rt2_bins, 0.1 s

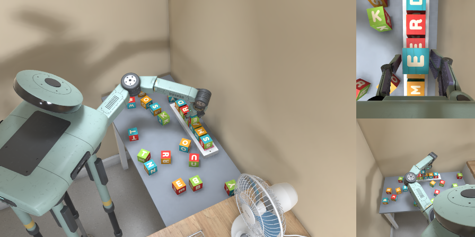R 694 -355 114, 24 29 -93, 76 -65 0, 68. Camera -559 -819 1620, 60 27 -75, 39 -92 -1

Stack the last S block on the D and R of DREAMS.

0 128 128 131 128 128 128 111
